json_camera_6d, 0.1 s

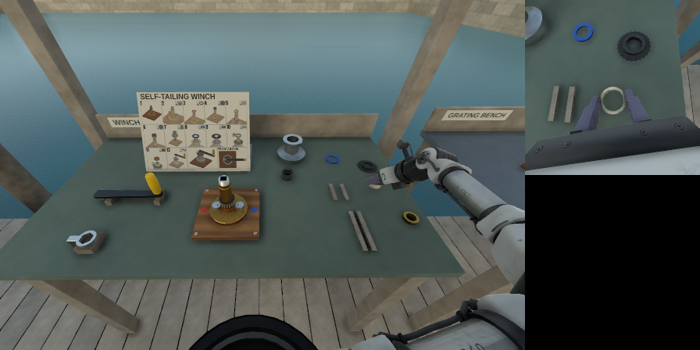R 401 19 742, -15 23 96, 97 -16 19, 44. Base. Camera 570, 0 -74 -68
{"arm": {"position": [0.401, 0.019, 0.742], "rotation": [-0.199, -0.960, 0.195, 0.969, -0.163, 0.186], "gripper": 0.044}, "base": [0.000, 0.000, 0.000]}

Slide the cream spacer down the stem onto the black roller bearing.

{"arm": {"position": [0.355, -0.011, 0.714], "rotation": [-0.321, -0.933, 0.165, 0.918, -0.264, 0.295], "gripper": 0.034}, "base": [0.000, 0.000, 0.000]}
